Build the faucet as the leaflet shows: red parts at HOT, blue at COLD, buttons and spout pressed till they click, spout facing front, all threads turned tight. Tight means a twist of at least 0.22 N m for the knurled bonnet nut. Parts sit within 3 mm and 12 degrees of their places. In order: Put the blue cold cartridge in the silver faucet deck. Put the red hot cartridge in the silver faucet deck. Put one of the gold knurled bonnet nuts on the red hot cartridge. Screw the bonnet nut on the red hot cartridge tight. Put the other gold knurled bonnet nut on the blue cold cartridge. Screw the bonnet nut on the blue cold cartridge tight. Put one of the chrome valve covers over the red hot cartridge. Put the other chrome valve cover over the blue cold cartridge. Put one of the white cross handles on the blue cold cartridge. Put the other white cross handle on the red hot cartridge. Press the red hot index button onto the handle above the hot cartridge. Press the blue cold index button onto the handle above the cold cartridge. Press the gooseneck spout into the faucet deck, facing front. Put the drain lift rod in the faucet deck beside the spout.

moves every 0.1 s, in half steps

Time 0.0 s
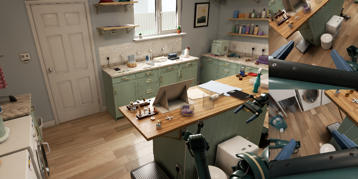C523 R676686541422561490480490597110e765707522 L569665458523557579580535452110e569696374

hold
R500498500 L500498500
R500490500e500490500 L500490500e500490500
R500478500e500478500 L500478500e500478500
R500468500e500466500 L500468500e500468498
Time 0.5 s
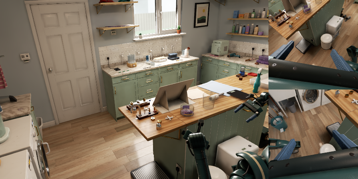C523 R676684541422561490480490597110e765705522 L569662458523557579580535452110e569694375

R500460500e500460500 L500460500e500460500
R500452500e498454502 L500452500e498454502
R500452500e498456502 L500452500e496456504
R500458500e498460502 L500458500e498460504
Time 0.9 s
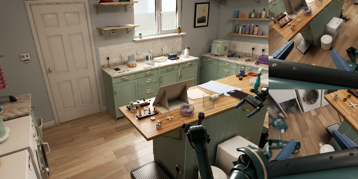C523 R676674541422561490480490597110e764695523 L569652458523557579580535452110e569685375

R500466500e500466500 L500466500e500466500
R500468500e500468500 L500468500e500468500
R500466500e500466500 L500466500e500468500
R500464500e500464500 L500464500e500464500
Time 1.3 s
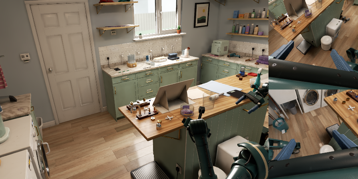C523 R676666541422561490480490597110e764688523 L569645458523557579580535452110e568677375

R500464500e500464500 L500464500e500464500
R500468500e500466498 L500466500e500466500
R500464500e500462498 L500464500e500462498
R500454500e500456500 L500456500e500456500
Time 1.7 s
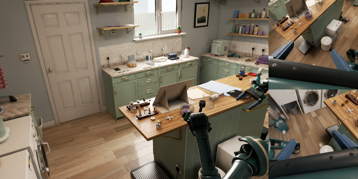C523 R676658541422561490480490597110e764680523 L569637458523557579580535452110e568669375

R500456500e500456500 L500456500e500456500
R500456500e500456500 L500456500e500456500
R500458500e500456500 L500458500e500456498
R500458500e500458500 L500458500e500458500
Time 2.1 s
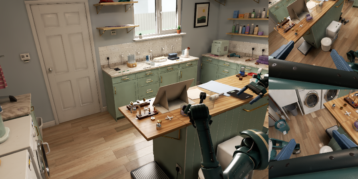C523 R676650541422561490480490597110e764670523 L569628458523557579580535452110e569660375

R500460500e500460500 L500458500e500458500
R500458500e500458500 L500458500e500458500
R500458500e500458500 L500460500e500460500
R500460500e500458500 L500460500e500460500
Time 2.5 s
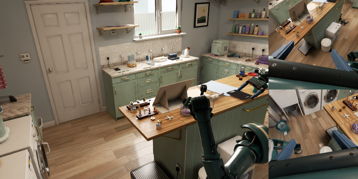C523 R676640541422561490480490597110e764661523 L569618458523557579580535452110e568651375

R500462500e502462498 L500462500e502460498
R500470500e504466496 L500468500e507464495
R500478500e502476498 L500478500e506474497
Re504488498 L500490500
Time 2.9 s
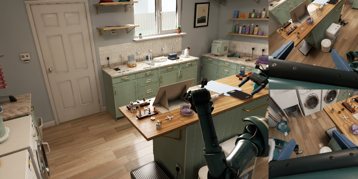C523 R676633541422561490480490597110e765654522 L569611458523557579580535452110e569643374

hold
hold
hold
R500498500
B502502503
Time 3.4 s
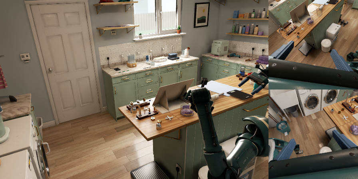C523 R676633541422561490480490597110e765653522 L569611458523557579580535452110e569643374

B506506509
B511511518
B517516527
B522521535
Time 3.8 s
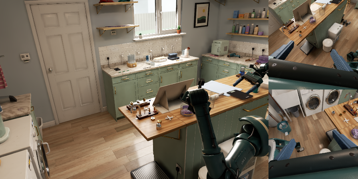C523 R666633544422561486475490596110e755653529 L563611456519557580582535456110e567643372

B527525542
B530529549
B533533554
B535536558
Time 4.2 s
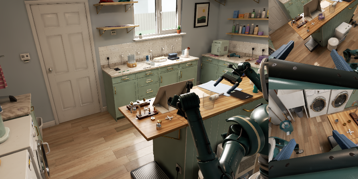C523 R635633550425561475462490592110e725653548 L545611448507557582588535468110e561643366

B537538561
B538539564
B539540564
B538539563
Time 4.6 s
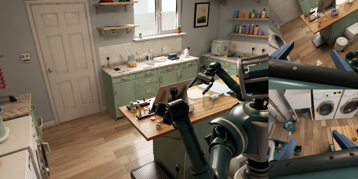C523 R592633550431561461445491583110e681653565 L523611433491557582592535485110e554643355

B537538561
B535536559
B533533555
B530530549
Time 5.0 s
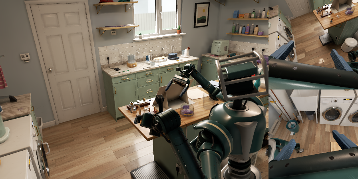C523 R557633544438561451432491573110e638653574 L507611418479557580594535500110e550643345

B527526543
B522521536
B517516528
B512511519
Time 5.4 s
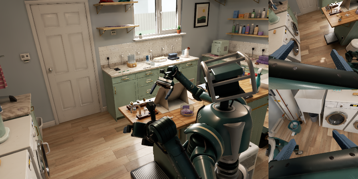C523 R530633536445562444424491564110e610653575 L497611404469557576593535511110e549643338

B507506511
B504503504
B506503500
B513505499
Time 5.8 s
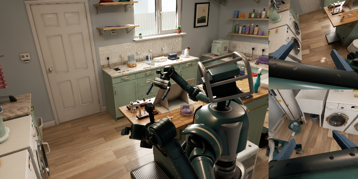C523 R524633534446561442422490562110e605653575 L494611401467557576593535514110e547643337

B521508500
B529511500
B535514500
B541516500
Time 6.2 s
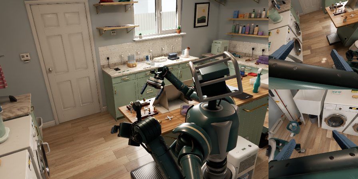C523 R513633538446561442422490562110e593653579 L483611405467557575593535514110e536643341

B547518500
B553520500
B557522500
B560523500
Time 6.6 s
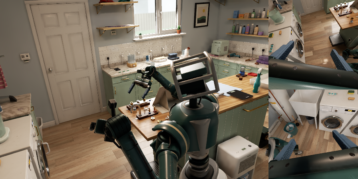C523 R490633545446561442422490562110e571653587 L460611413467557575593535514110e513643348

B563524500
B565525501
B566526501
B567526500
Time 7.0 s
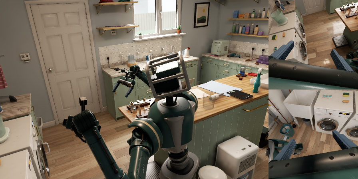C523 R465633553446561442422490562110e542653596 L435611421467557575593535514110e485643357

B567526500
B566525500
B564525500
B560524500
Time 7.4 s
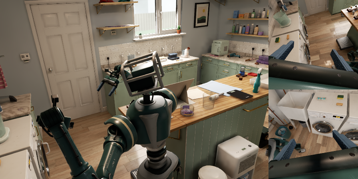C523 R432633563446561442422490562110e513653605 L402611431467557575593535514110e456643366

B556522500
B552520500
B548518500
B542516500
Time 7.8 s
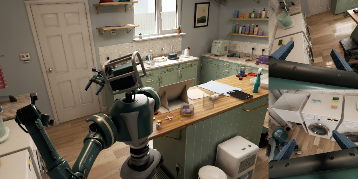C523 R408633571446561442422491562110e489653612 L379611439467557575593535514110e432643374

B535514500
B529511500
B522508500
B514505500
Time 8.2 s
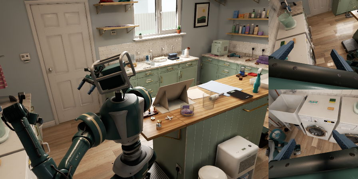C523 R395633575446561442422491562110e476653617 L365611443467557575593535514110e419643378

B507503500
B504501499
B508501495
B516502491
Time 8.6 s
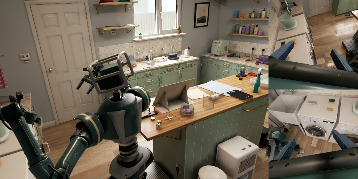C523 R393632576446561443423490563110e474653618 L363611444467557576593535514110e415643380

B525503487
B533503483
B540504479
B546505475
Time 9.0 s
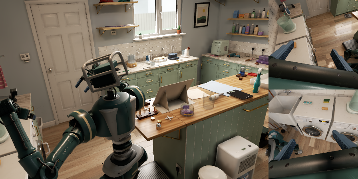C523 R387633586443561445425490566110e469653625 L352611455470557577593535510110e399643390

B552505472
B557505469
B561505467
B565505465
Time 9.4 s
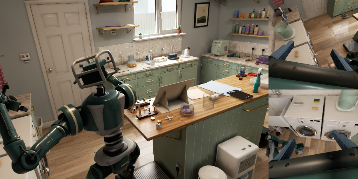C523 R375633609438561451432490573110e461653639 L327611483478557579594535500110e370643411

B568506463
B570506462
B571506461
B572506461
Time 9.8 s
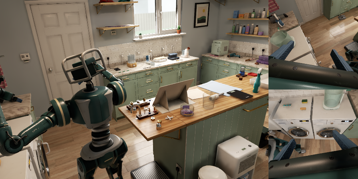C523 R366633633434561457440490579110e453653657 L304611512486557581593535491110e337643441

B571506462
B569506463
B566505464
B563505466
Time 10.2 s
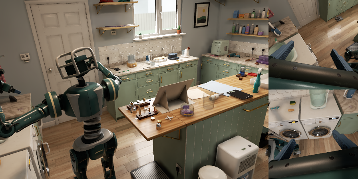C523 R357633662429561465449490586110e447653675 L283611549496557582592535480110e307643474

B559505468
B555505470
B549505473
B542504477
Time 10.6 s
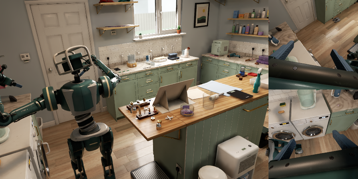C523 R353633690426561472458491590110e444653691 L267611585504557582589535471110e286643503

B535504481
B528503485
B521502489
B513501493
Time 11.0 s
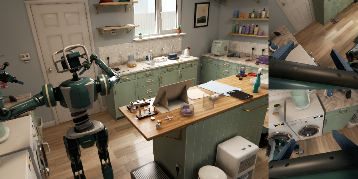C523 R352633702425561476463491592110e443653699 L261611602508557582588535467110e276643519

B506501496
B505501495
B511503489
B521505480
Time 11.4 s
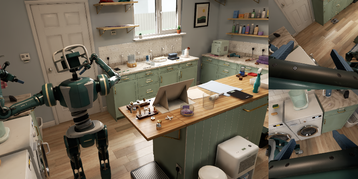C523 R353632705424561478465490593110e443653700 L260611606510557582587535465110e273643524

B530507471
B538508463
B545509456
B552509450
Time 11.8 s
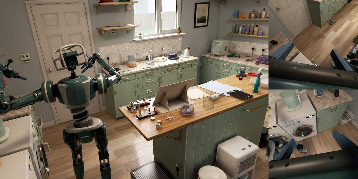C523 R356632721422561486475490596110e446653706 L254611632518557580583535456110e258643549

B557510445
B562511440
B565512436
B568512434
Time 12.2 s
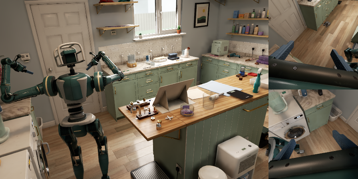C523 R366633746421561500492490599110e452653716 L250611677532557576574535442110e239643594

B569512432
B569512432
B569512433
B567511435
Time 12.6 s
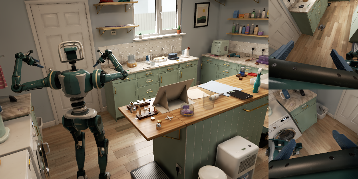C523 R383633772423561516512490599110e461653726 L255611729547557567560535428110e228643649

B563511438
B559511442
B554510447
B548509453
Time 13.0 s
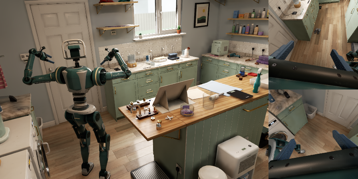C523 R400633790426561528528490596110e470653732 L266611767557557559548535420110e227643698

B541508460
B533507467
B525505475
B517504483
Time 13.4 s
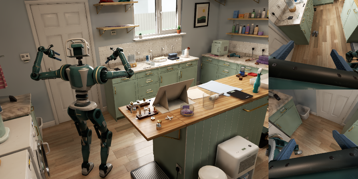C523 R415633802430561536539491592110e476653735 L279611795564557552538535414110e231643726

B508502492
B504501495
B507502490
B514505480
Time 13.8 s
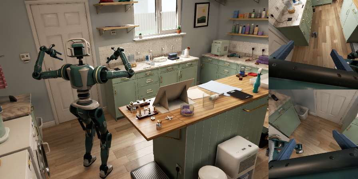C523 R417632803431561538542490590110e478653735 L282611799565557550536535414110e232643733

B522508470
B529510461
B535511453
B540512446
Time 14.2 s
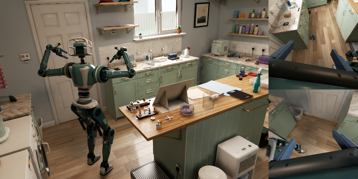C523 R429633808436561546551490585110e482653734 L294611820570557543526535410110e238643758

B545513439
B550514432
B553515427
B556515423
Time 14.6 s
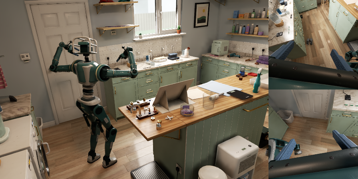C523 R452633813446561558567490573110e489653729 L322611851578557528508535407110e255643802

B558516420
B560516419
B560516418
B560516419
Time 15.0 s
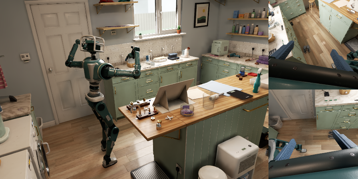C523 R477633813459561568581490557110e496653723 L358611878582557511488535407110e286643850

B558516420
B556516423
B553515427
B549514433
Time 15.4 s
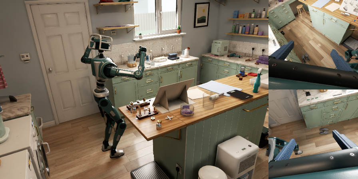C523 R505633806476561575593490537110e501653715 L404611898582557491466535413110e327643887

B545513439
B540512445
B534510452
B528508461
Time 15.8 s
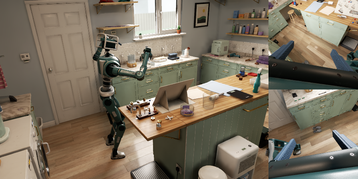C523 R524633797490561578598491520110e504653708 L442611905579557477451535420110e361643907

B521507470
B514505480
B507503489
B503502495
